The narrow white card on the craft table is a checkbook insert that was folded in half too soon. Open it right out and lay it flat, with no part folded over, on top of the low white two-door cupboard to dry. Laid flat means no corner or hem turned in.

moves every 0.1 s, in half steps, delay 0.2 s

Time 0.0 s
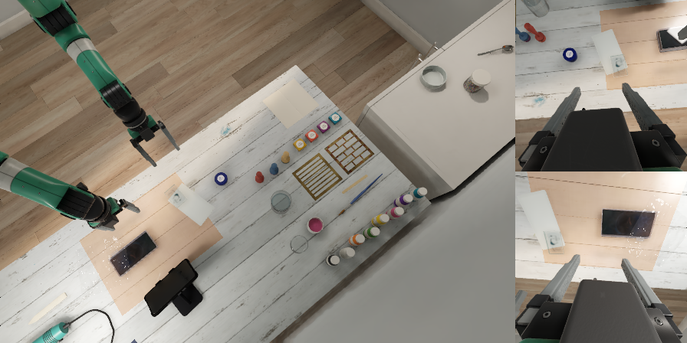C572 R388735287500600500421500438080e348630304 L416734338529588462421500438080e365648403

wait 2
R502502500498498498500
R506504499496496497500
R510508499491494493500
R514510498487492490500
R516510500484490488500
R518506502482488484500
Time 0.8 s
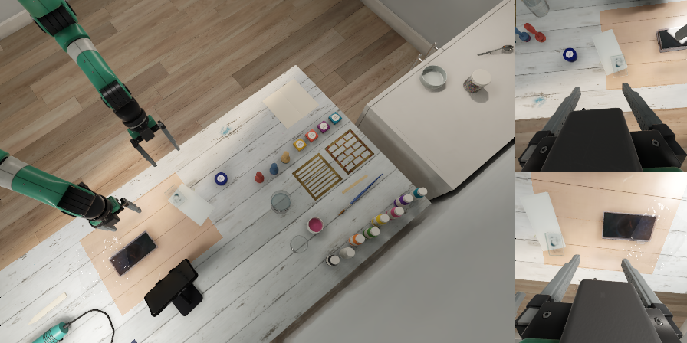C572 R390736287504600495423500436080e345634306 L416734338529588462421500438080e365648403

R520502502478488481500
R517496506475486479500
R517486508475484475500
R513472510475484473500
R510460513474484471500
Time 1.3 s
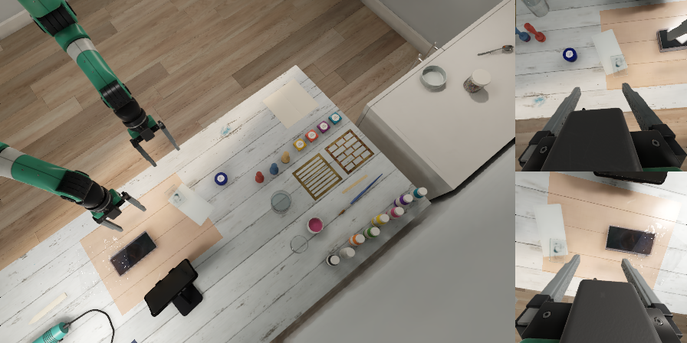C572 R394736288519596480431499428080e333643315 L416734338529588462421500438080e365648403

R506448515474484471500
R500438518474486471500
R496428519476486471500
R492422519478486470500
R488418518480488470500
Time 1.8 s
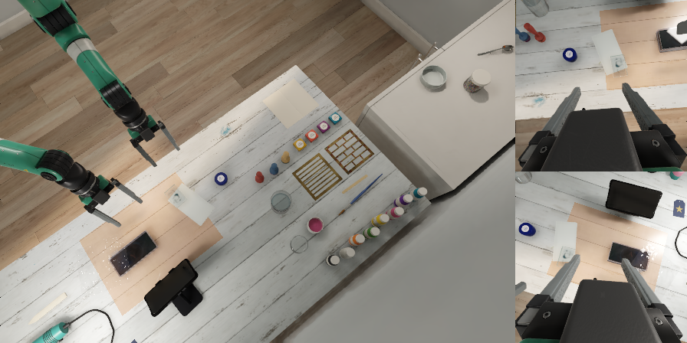C572 R395723291543584466439499420080e312650322 L416734338529588462421500438080e365648403

R484418518481488474500
R484420516483490476500
R486428514487492479500
R487440510490494483500
R491456507492496487500
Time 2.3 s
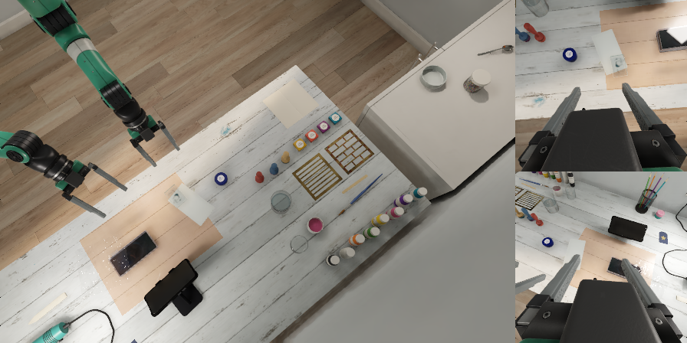C572 R391705295562568461447500415080e294651325 L416734338529588462421500438080e365648403

R494470503
hold
hold
R500500500
hold
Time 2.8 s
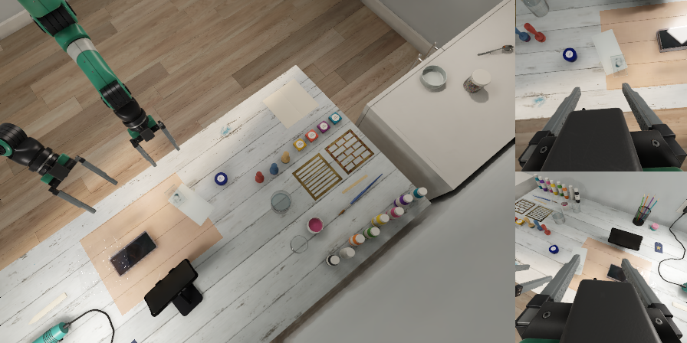C572 R390699296566563460448500415080e289651325 L416734338529588462421500438080e365648403

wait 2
L503498496498498498500
L511494491494496497500
L520488481489494493500
L531480472483490490500
L540472461476488487500
L545462452470486485500
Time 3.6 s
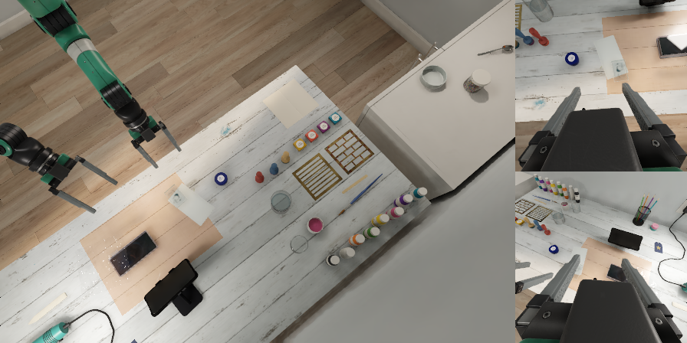C572 R390699296566563460448500415080e289651325 L419732335534584458424499435080e366648402

L550452446462484484500
L553438439456482483500
L554424433447484482500
L548410430442486483500
L542396428434490484500
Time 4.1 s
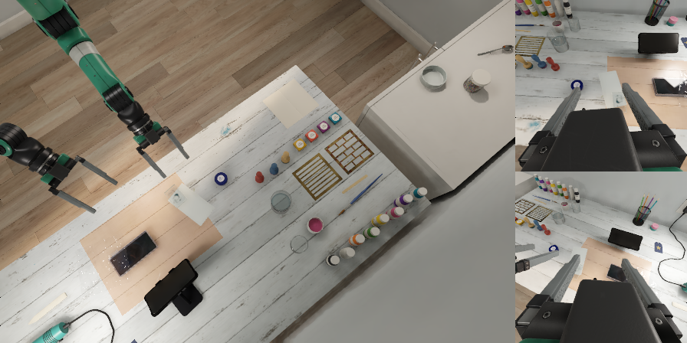C572 R390699296566563460448500415080e289651325 L431720323550564441431487428080e367649400

L532382430428494485500
L518366429424502485500
L499342424425516479500
L472328417435534465500
L448338416454544453500
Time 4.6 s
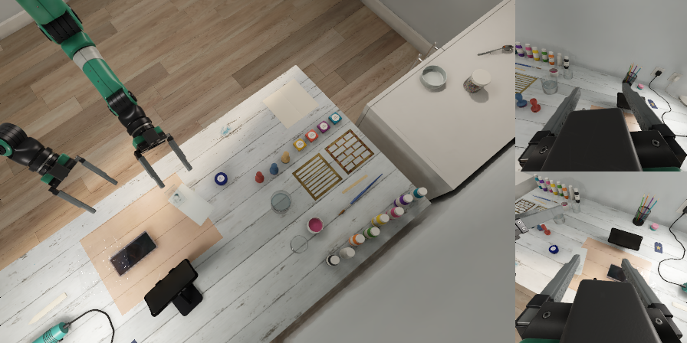C572 R390699296566563460448500415080e289651325 L437692306557517419430459442080e370650397

L430370424474550449500
L419404433488552451500
L414438442498554454500
L411468450507556459500
L413496462518556462500
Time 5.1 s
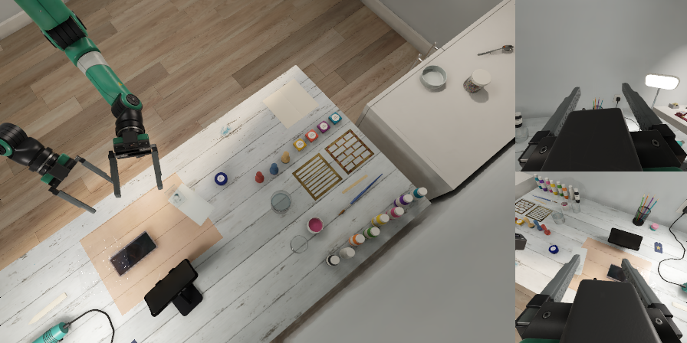C572 R390699296566563460448500415080e289651325 L425665291527484405405477477080e372651393

L418522474526552467500
L432548486535548470500
L447566496543542473500
L467580508549536476500
L484588520554528477500
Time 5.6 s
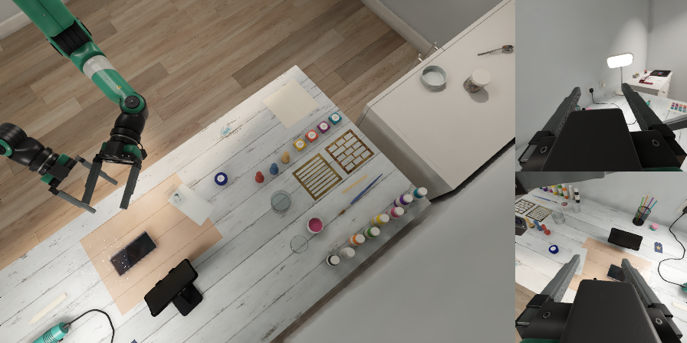C572 R390699296566563460448500415080e289651325 L406668284484499401401503516080e377651388

L502590530554520481500
L515586539554514483500
L523580544553508486500
L532572547551504486500
L536562548547500488500
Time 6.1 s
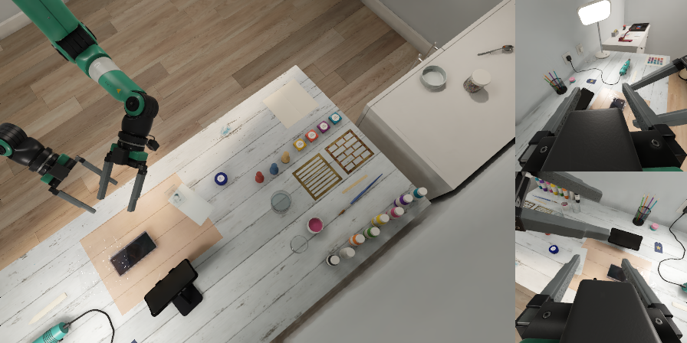C572 R390699296566563460448500415080e289651325 L405689290469545416407506537080e381651383

L538552546541496491500
L535540540535494492500
L528532535527494493500
L521522526521496493500
L514514518514498496500
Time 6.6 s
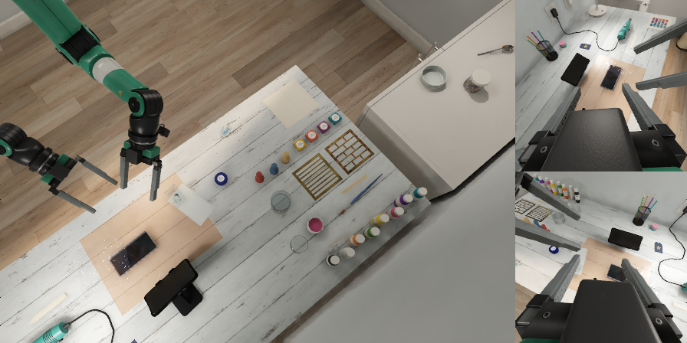C572 R390699296566563460448500415080e289651325 L413700300475570433407501536080e384651381

hold
hold
hold
hold
L500500500 B501505496
B503516488
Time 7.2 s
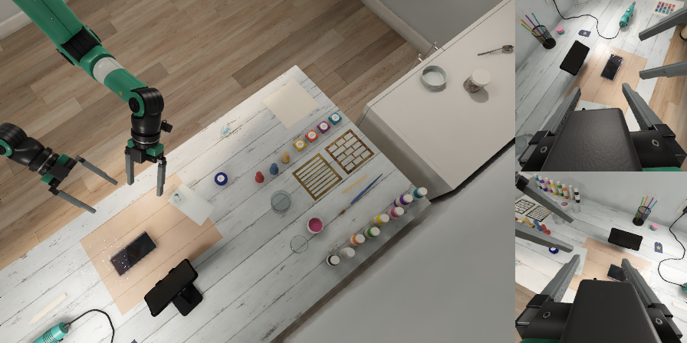C572 R390699296566563460448500415080e289651325 L415702303477574437406500535080e384651381

B505530478
R502500502500500498500 B508543468
B510553461
B511559457
B511560456
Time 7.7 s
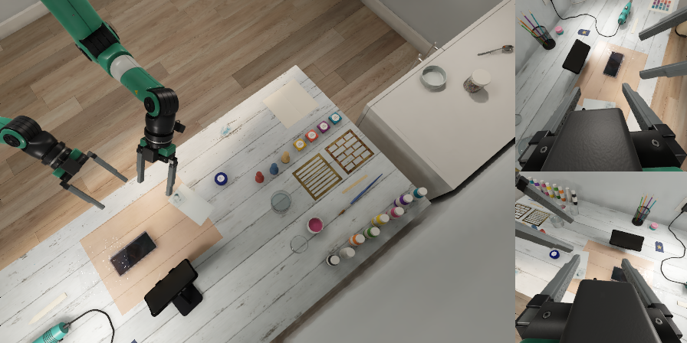C572 R400699300563563454441500420080e302650338 L425702304471574440410500543080e402651385

B511557457
B510550462
B508539470
B505526480
B502512490
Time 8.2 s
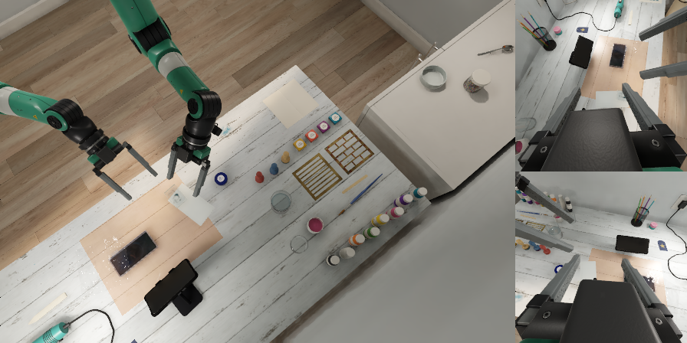C572 R417699304555563445430500429080e325650356 L443702304463574445417500556080e432651387

hold
hold
hold
hold
hold
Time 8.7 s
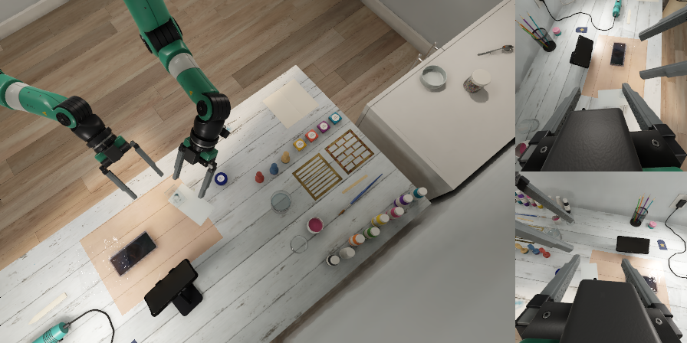C572 R419699304554563444428500430080e328650357 L444702304462574445418500558080e435651387

R500502500 L500502500
R500508500e500508500 L500508500e500508500
R500518500e500520500 L500518500e500520500
R500532500e500534500 L500532500e500534500
R500544500e500544500 L500544500e500544500
R500554500e500548500 L500554500e500548500
R500560500e502550500 L500560500e500550500
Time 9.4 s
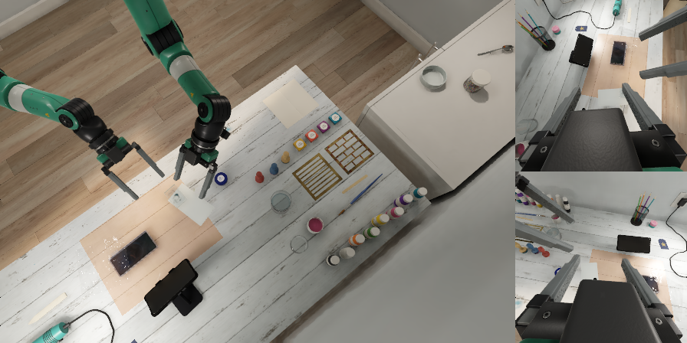C572 R419703304554563444428500430080e328655357 L445706304462574445418500558080e435656387

R500558500e502550500 L500556500e500550500
R500556500e500550500 L500556500e500550500
R500548500e500550500 L500550500e500550500
R500548500e500550500 L500550500e500550500
R500548500e500550500 L500548500e500550500
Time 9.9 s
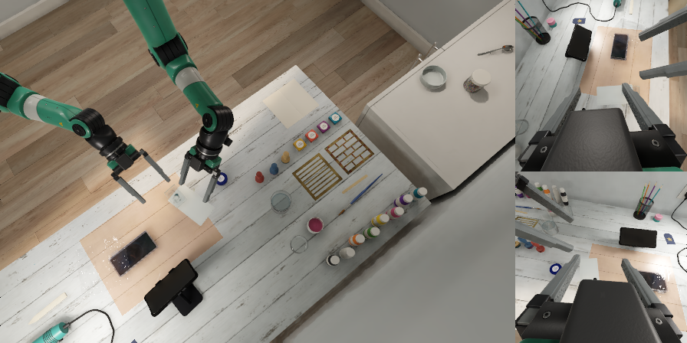C572 R419716304554563444428500430080e328667357 L445719304462574445418500557080e435667387

R500552500e500550500 L500550500e500550500
R500548500e500550500 L500548500e500550500
R500548500e500550500 L500548500e500550500
R500548500e500550500 L500548500e500550500
R500550500e500550500 L500550500e500550500
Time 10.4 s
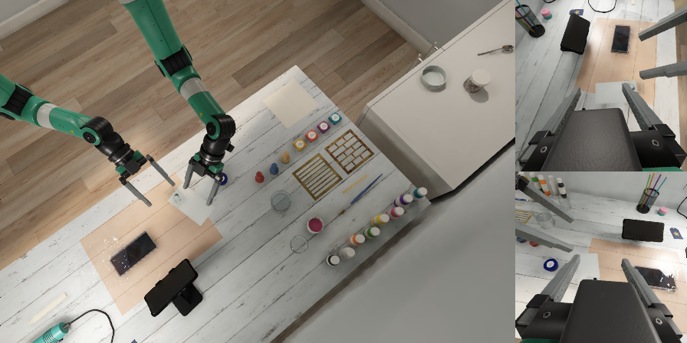C572 R419727304554563444428500430080e328678357 L445730304462574445418500557080e435679387

R500552500e500550500 L500552500e500550500
R500550500e500550500 L500550500e500550500
R500550500e500550500 L500550500e500550500
R500548500e500550500 L500548500e500550500
R500550500e500550500 L500550500e500550500
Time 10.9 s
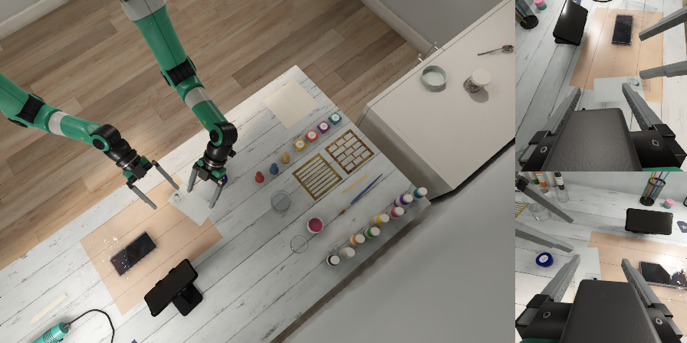C572 R419738304554563444428500430080e328690357 L445742304462574445418500558080e435690387

R500546500e500550500 L500546500e500550500
R500538500e498550500 L500538500e500550500
R500524500e498536500 L500524500e500536500
hold
hold
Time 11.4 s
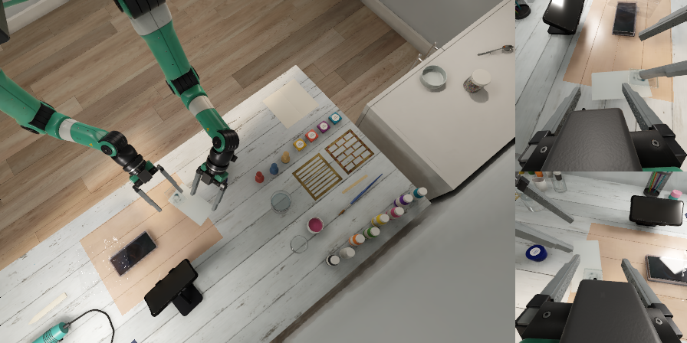C572 R419749304554563444428500430080e328701357 L445752304462574445418500558080e435701387

R500502500
hold
hold
R500504502500500500488 L498504500500500500480
R498522514504502503500 L488522503506502497500
R495540529509504509500 L479542507509502493500
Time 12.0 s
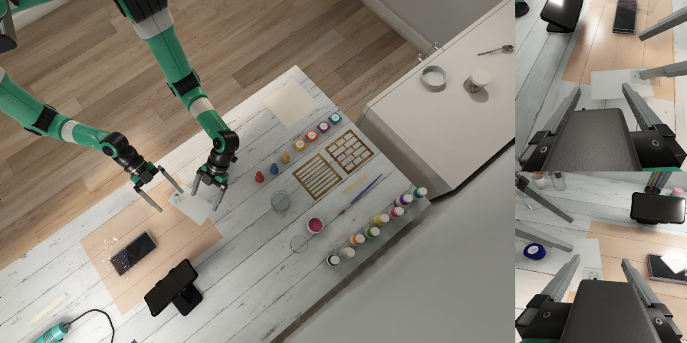C572 R419749304554563444428500430080e328701357 L445752304462574445418500558080e435701387

R492554537511504511500 L471554510513504490500
R492556537511504511500 L469556510513504490500
R493548527509502507500 L479542507
R498536514 L490526503
R500528504502500502500 L500516502
